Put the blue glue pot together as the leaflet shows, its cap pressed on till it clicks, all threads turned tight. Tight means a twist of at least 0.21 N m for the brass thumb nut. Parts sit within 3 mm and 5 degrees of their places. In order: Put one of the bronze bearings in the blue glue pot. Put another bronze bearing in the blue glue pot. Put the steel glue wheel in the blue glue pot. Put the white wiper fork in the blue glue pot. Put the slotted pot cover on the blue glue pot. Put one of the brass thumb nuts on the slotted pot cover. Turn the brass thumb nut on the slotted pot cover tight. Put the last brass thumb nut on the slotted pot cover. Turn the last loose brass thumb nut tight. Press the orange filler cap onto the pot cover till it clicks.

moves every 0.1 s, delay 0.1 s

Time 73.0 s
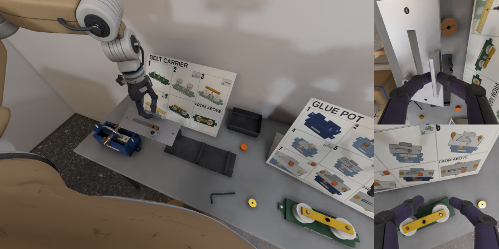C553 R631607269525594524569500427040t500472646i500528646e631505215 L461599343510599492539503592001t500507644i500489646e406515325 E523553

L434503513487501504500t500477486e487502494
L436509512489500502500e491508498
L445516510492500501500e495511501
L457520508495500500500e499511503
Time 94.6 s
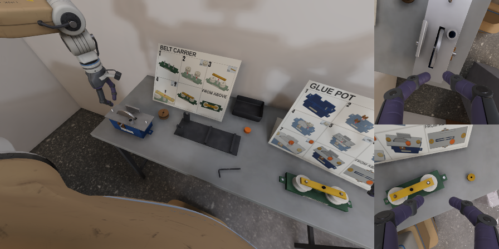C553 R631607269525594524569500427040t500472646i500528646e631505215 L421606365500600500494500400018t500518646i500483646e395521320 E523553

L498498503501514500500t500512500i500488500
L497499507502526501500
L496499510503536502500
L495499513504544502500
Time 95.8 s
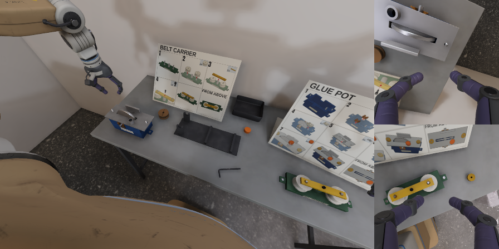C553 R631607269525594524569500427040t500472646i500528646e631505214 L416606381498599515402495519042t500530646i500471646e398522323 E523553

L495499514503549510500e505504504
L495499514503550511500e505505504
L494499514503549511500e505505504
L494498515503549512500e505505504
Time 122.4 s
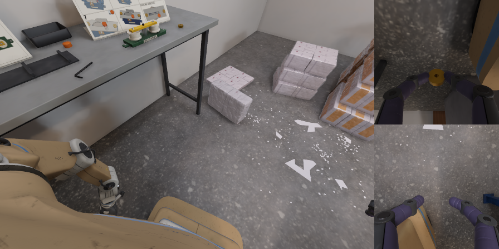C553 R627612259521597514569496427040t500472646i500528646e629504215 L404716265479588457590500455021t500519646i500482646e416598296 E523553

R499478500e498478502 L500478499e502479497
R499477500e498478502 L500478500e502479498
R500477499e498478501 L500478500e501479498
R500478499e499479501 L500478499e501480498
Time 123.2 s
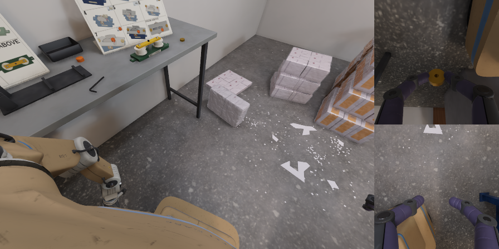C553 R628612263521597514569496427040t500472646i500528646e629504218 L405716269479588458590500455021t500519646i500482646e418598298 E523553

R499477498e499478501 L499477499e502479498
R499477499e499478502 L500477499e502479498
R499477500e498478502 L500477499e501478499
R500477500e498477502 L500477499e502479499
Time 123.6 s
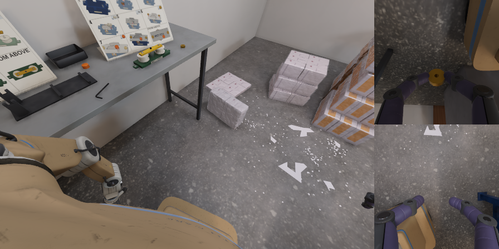C553 R629612264521597514569496427040t500472646i500528646e629504220 L406717270479588458589500455021t500519646i500482646e419599298 E523553

R500477499e498478501 L499477500e501478499
R499477499e499478501 L500477499e502479498
R499477499e499478501 L499477499e501479498
R500476499e498477501 L499477499e501478499
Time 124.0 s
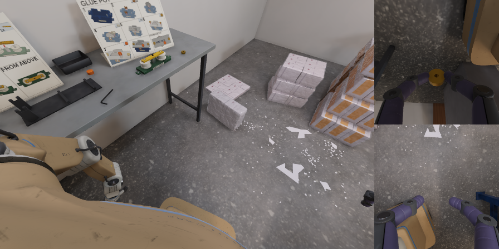C553 R629613265521597514569496427040t500472646i500528646e629504221 L406717271479588458590500455021t500519646i500482646e419599299 E523553

R500476499e498477501 L499476500e501478500
R499476499e499477502 L500476500e502478499
R499476499499500500500e499477502 L500476499e502478499
R499477499e499478502 L500477499e502479498
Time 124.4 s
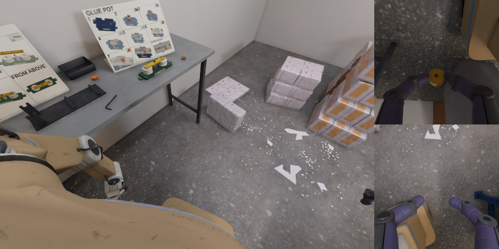C553 R630613266521597514569495427040t500472646i500528646e629504222 L406717272479588458589500455021t500519646i500482646e420599299 E523553

R500477499e499478501 L500477500499500500500e502479498
R500477499e498477501 L500477500e501479499
R499477499e498478501 L500478499e501479500
R499478500e499479501 L499478499e501479500
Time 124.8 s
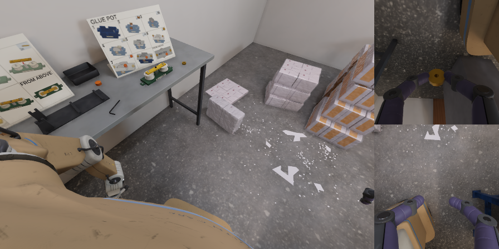C553 R630613266521597513569495427040t500472646i500528646e628503223 L407717272479588457590499455021t500519646i500482646e421599299 E523553

R499479499e499480501 L500479499e501480499
R500478499e499478501 L500478499e501479500
R500478499e499479501 L499479499e502480499
R499480499e500480502 L500480499e503481498
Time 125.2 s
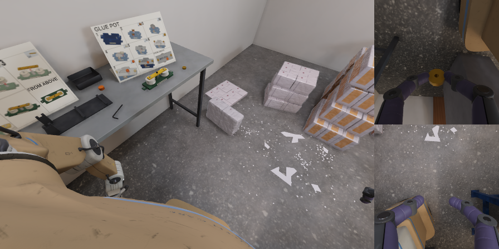C553 R630613267521597513569495427040t500472646i500528646e628503223 L407717273479588457589499455021t500519646i500482646e421599300 E523553

R499483499e500482504 L499482499e505483494
R499485499e500483504 L499485500e506486492
R500488500e500488503 L500489499e504490495
R499492499e500493501 L500492499e502493500
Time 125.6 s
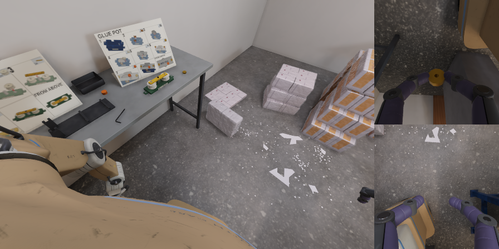C553 R630615267521597513569495427040t500472646i500528646e628504225 L407718273479588457590499455021t500519646i500482646e423601297 E523553

R499495499e499497501
Re499498500
hold
hold
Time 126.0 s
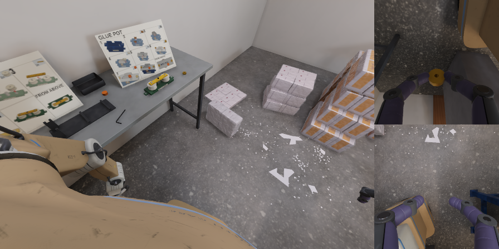C553 R630614267521597513569495427040t500472646i500528646e628504225 L407718273479588457589499455021t500519646i500482646e423600298 E523553

hold
L502496504502500500500
L506493509503500500500
L511489517506499500500e491487516
L517485525508498500500e488482520
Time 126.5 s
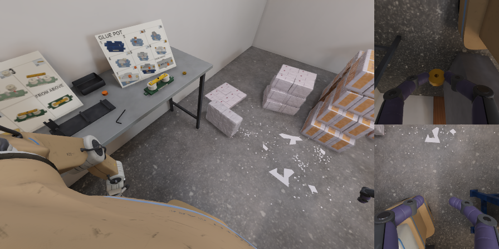C553 R630614267521597513569495427040t500472646i500528646e628504225 L409717275479589459589501455021t500519646i500482646e421597302 E523553

L523479534511497500500e488477526
L527476539514497499500
L530473544515497499500
L532471546516497499500
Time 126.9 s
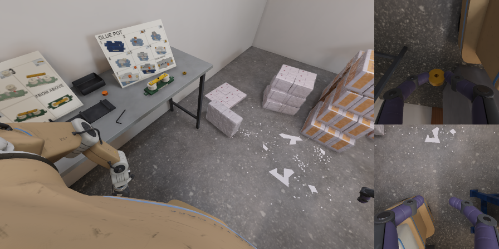C553 R630614267521597513569495427040t500472646i500528646e628504225 L418708291481595475591508460021t500519646i500482646e416587313 E523553

L532468546516496499500
L530466544516496498500
L528463542516496498500
L527460539516497498500
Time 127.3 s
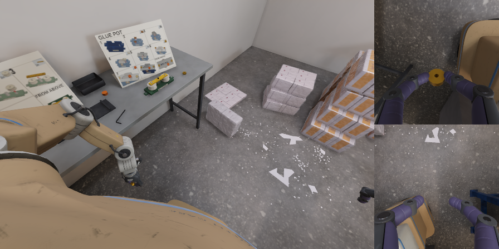C553 R630614267521597513569495427040t500472646i500528646e628504225 L432695311484599497593514468021t500519646i500482646e414577320 E523553

L526457538516497498500
L525455538516496498500
L525454537516496497500
L524453537517496497500
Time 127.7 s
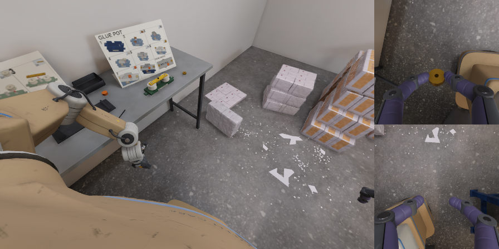C553 R630614267521597513569495427040t500472646i500528646e628504225 L443677328487597519596517476021t500519646i500482646e414568325 E523553

L520453537517496497500
L515454536516496497500
L506454535517496497500
L498452535518496496500
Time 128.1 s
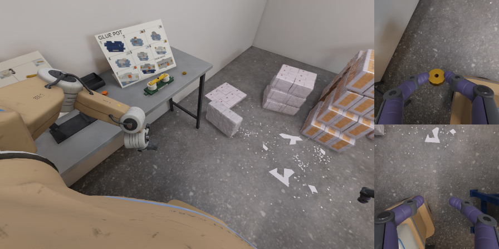C553 R630614267521597513569495427040t500472646i500528646e628504224 L451657344491591541598517486021t500519646i500482646e414560329 E523553

L489453533518496496500
L482453533518497495500e475476495
L477452533519497495500e465475489
L476454532519497495500e458477481
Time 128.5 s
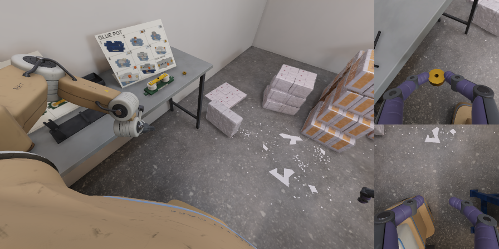C553 R630614267521597513569495427040t500472646i500528646e628504224 L446636359495577563599512494021t500519646i500482646e403550326 E523553

L479458528517497495500
L482463524514498495500
R500499499 L485467521513499495500
Re500501502 L486468520512499495500e475491478
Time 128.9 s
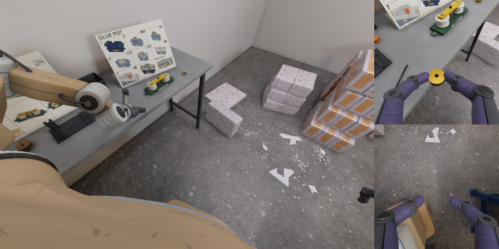C553 R630614267521597513569495427040t500472646i500528646e628504224 L438620371496562579600506500021t500519646i500482646e387542317 E523553

L487470519511499496500e481501483
L491478514508500497500e489502489
L494487509506501499500e496503494
L497493505
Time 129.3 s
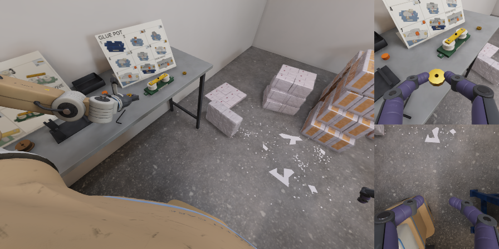C553 R631615267521597513569495427040t500472646i500528646e629504225 L433610378498551586600500502021t500519646i500482646e381542311 E523553

L499497501
hold
hold
hold
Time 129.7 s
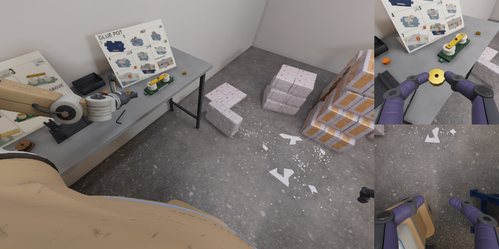C553 R630614267521597513569495427040t500472646i500528646e629504225 L433609379498550587600501502021t500519646i500482646e381542310 E523553

hold
L501499497
hold
hold
hold
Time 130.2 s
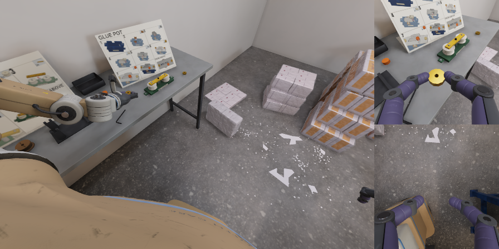C553 R630614267521597513569495427040t500472646i500528646e629504225 L433609379498550587600501502021t500519646i500482646e381542311 E523553

hold
B503499505
B508498514
B512498523
B516497531
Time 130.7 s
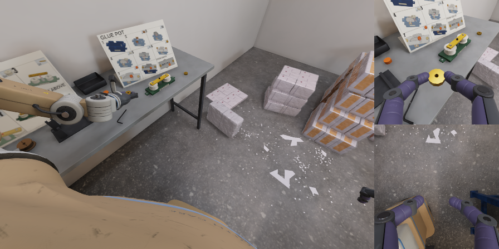C552 R631614267521597513569495427040t500472646i500528646e629504227 L433609379498549587600501502021t500519646i500482646e381542311 E523553

B521496538
B525496545
B529495554
B532495560
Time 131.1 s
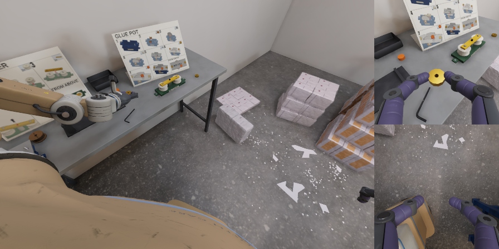C553 R631615267521597513569495427040t500472646i500528646e630504230 L433609379498549587600501502021t500519646i500482646e381542310 E523553

B535494565
B538494570
B541494575
B543494580
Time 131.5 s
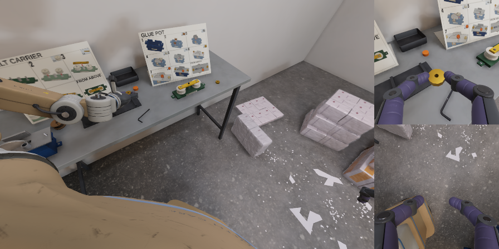C553 R630615267521597513569495427040t500472646i500528646e630504231 L433609379498549587600501502021t500519646i500482646e380542310 E523553

B544493582
B545493582
B546494584
B547494587
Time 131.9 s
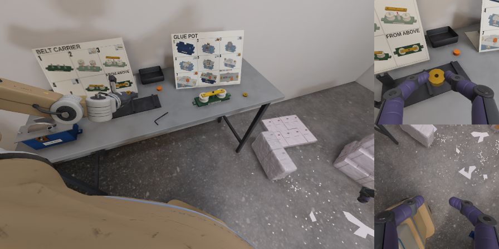C553 R630615267521597513569495427040t500472646i500528646e630504231 L433609379498549587600501502021t500519646i500482646e380542309 E523553

B547493586
B546493585
B545494583
L499499498 B542494577
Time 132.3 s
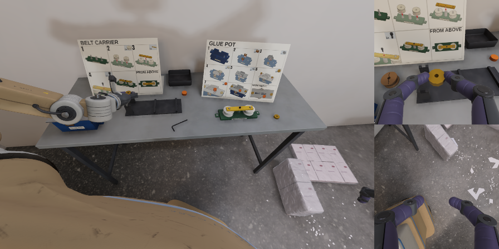C553 R630615267521597513569495427040t500472646i500528646e629504230 L433609379498550587600501502021t500519646i500482646e380542309 E523553

B540494574
B537494569
B535494564
B531495558
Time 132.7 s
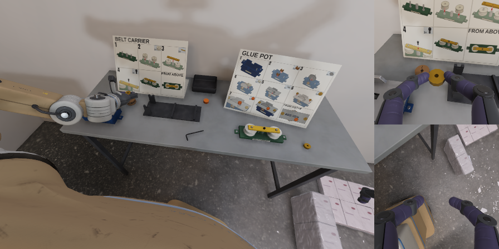C553 R630614267521597513569495427040t500472646i500528646e630504229 L433609378498550587600501502021t500519646i500482646e380542309 E523553

B528496551
B524496544
B520496537
B516497530
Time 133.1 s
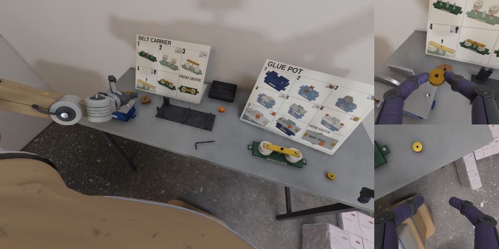C553 R630614266521597513569495427040t500472646i500528646e629504226 L433609378498550587600501502021t500519646i500482646e380542309 E523553

B511498522
B507498513
hold
hold
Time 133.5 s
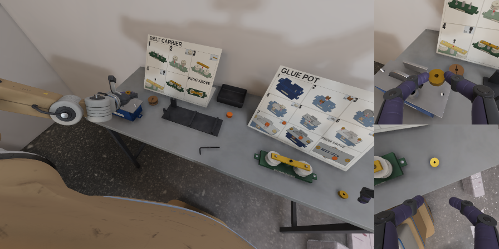C553 R630614266521597513569495427040t500472646i500528646e629504224 L433609378498550587600501502021t500519646i500482646e381542310 E523553

hold
hold
hold
L502504498e507498508
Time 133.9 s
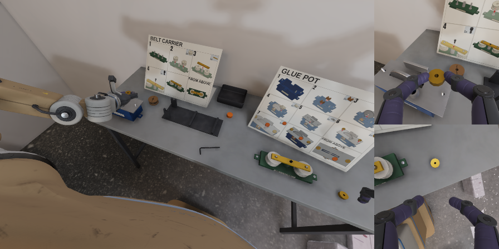C553 R630614267521597513569495427040t500472646i500528646e629504225 L433609379498549587600501502021t500519646i500482646e381542311 E523553

L503509499e514495516
L504516500
L505521501500501500500
L505522500
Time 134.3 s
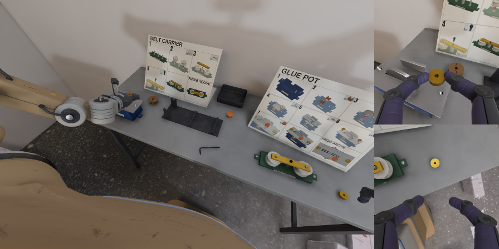C553 R630615267521597513569495427040t500472646i500528646e628504225 L435614379498550587600501501021t500519646i500482646e388542317 E523553

L503519499
L501513498
L500507498
L500502498
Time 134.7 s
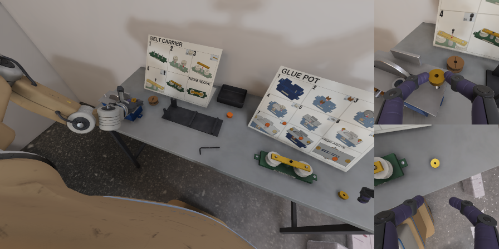C553 R630614267521597513569495427040t500472646i500528646e628504224 L436622380499550587600501501021t500519646i500482646e392546320 E523553

Li500517493
hold
hold
hold
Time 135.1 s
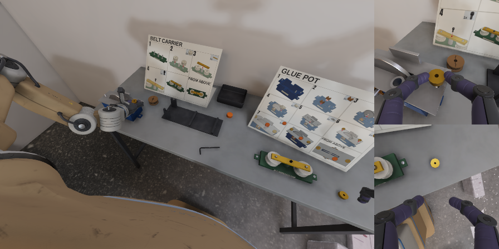C553 R630614267521597513569495427040t500472646i500528646e628504224 L436623380499550587600501501020t500519646i500482646e392546321 E523553

L500499497500498500500
L500499496500496500500
L500500496501496500500
L500500496501497500500
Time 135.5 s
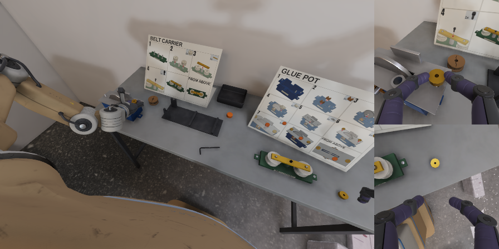C553 R630614267521597513569495427040t500472646i500528646e629504224 L436623379496550587600500504020t500519646i500482646e394547322 E523553

hold
L499499497500499500500
hold
hold
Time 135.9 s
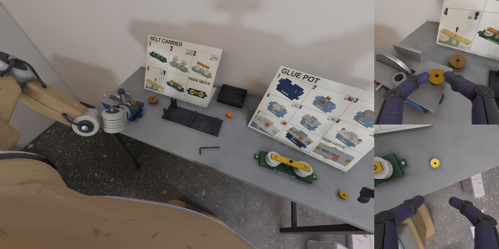C553 R630614267521597513569495427040t500472646i500528646e628504224 L436623379494549587600501507020t500519646i500482646e395547322 E523553

L500498498
hold
L500499498
L500500498
L500501498500500499500
L499503498
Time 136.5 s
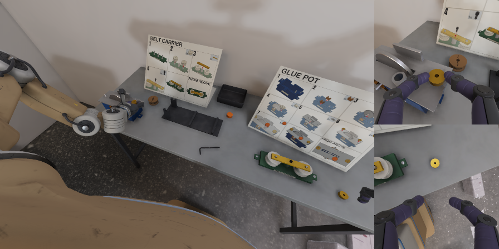C553 R630614267521597513569495427040t500472646i500528646e628504224 L436623379494549587600500507020t500519646i500482646e395547322 E523553

L499504498
L500504498
L500504498
L500505498
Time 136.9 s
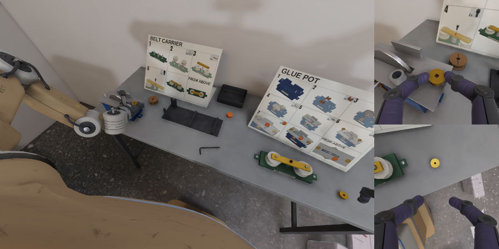C553 R630614267521597513569495427040t500472646i500528646e628504224 L436626379494549587600500507020t500519646i500482646e396549323 E523553

L500503498
hold
L500498498
hold
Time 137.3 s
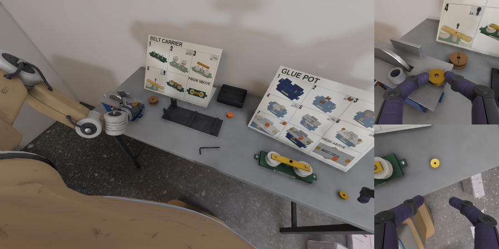C553 R630615267521597513569495427040t500472646i500528646e628504225 L436627379494549587600500507020t500519646i500482646e397549323 E523553

hold
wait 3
L500499497t500494498i500510497
Lt500499500i500502500
Lt500502500i500498500
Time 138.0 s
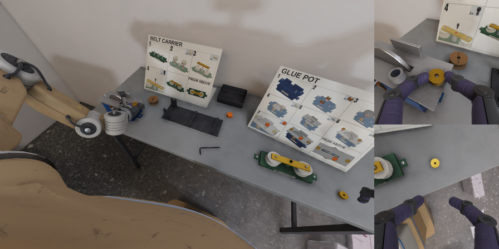C553 R630614267521597513569495427040t500472646i500528646e628504224 L436627379494549587600500507022t500520646i500481647e397549323 E523553

Lt500504500i500496500
Lt500506500i500494500
Li500494500
Li500496500
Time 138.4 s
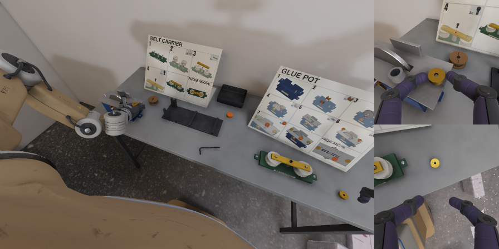C553 R630614267521597513569495427040t500472646i500528646e628504224 L436627379494550587600500507033t500525646i500476647e397549323 E523553

hold
L499498498
L499496498
L500495498499500500500e490502493
L501493498495500500500e478501485
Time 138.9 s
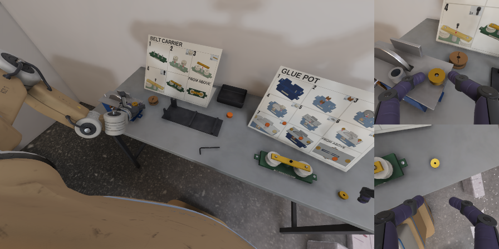C553 R630614267521597513569495427040t500472646i500528646e628504224 L436626379494550587600500507035t500526646i500474647e395549322 E523553

L501492498492501499500
L501491499490501499500
L499493499488501499500
L496494499487500500500
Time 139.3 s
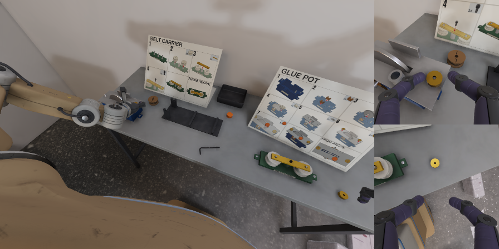C553 R630615267521597513569495427040t500472646i500528646e629504225 L437623379496559581600499506035t500526646i500474647e387548316 E523553

L496495500487499500500
L497496500486499499500
L498496501479497497500
L499495501473493494500
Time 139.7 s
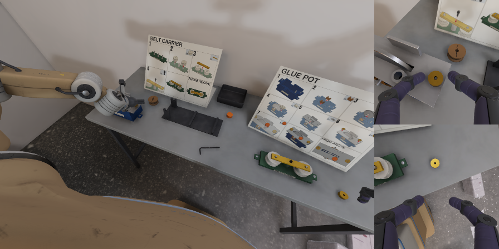C553 R630615267521597513569495427040t500472646i500528646e628504225 L436622379497573568600499506035t500526646i500474647e389545318 E523553

L499495502472485491500
L500496502474478488500
L501497501475472488500
L502498500477469489500e533492520
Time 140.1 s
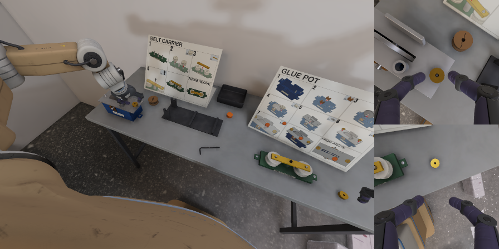C553 R630615267521597513569495427040t500472646i500528646e628504224 L435622379498593535594490532036t500526646i500474647e398541325 E523553

L502499501479466491500e538487520
L500499501482464494500e540485520
L500499502487462496500e537488514
L500500501491459498500e531491511
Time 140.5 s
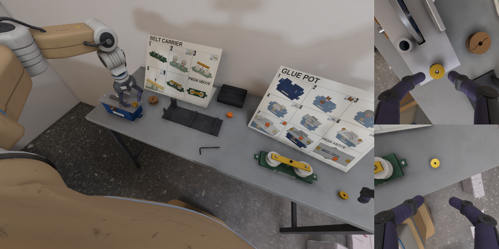C553 R630614267521597513569495427040t500472646i500528646e628504224 L436622379500600506565496576036t500526646i500474647e412536331 E523553

L499501500496456499500
L499502499499454500500e509502504
L499503498500458500500
L500503498500463500500e505502502
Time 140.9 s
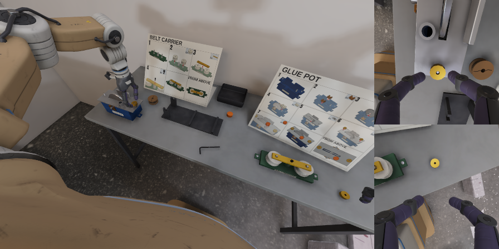C553 R630614266521597513569495427040t500472646i500528646e628504224 L436623379500600500507500600036t500526646i500474647e416535333 E523553

L499503498500472500500
L500500498501482500500
L500499498500491500500
hold
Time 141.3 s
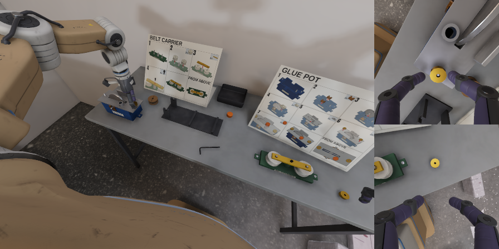C553 R630614266521597513569495427040t500472646i500528646e628503224 L436623379500600501472499596036t500526646i500474647e416535332 E523553

L499499499500500500500
hold
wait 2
L500498498
L499498498
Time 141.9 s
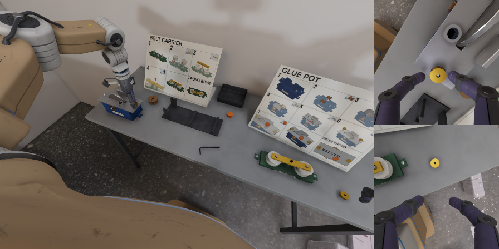C553 R630614267521597513569495427040t500472646i500528646e628503224 L436623379500600500471500596036t500526646i500474647e416535333 E523553

L499498498
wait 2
L500498498500498500500
L500498498500493500500
L498500500500480500500e506500502
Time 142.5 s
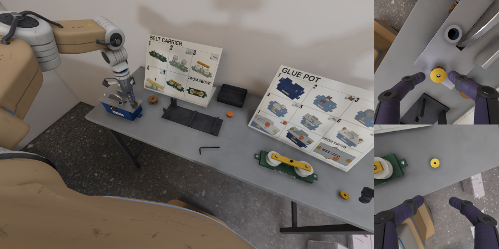C553 R630614267521597513569495427040t500472646i500528646e628503224 L436623379500600500467500594036t500526646i500474647e415535332 E523553

L497501501500465500500
L498500501500452499500e505503502
L500500499500444499500e504501500
L500499498500440500500
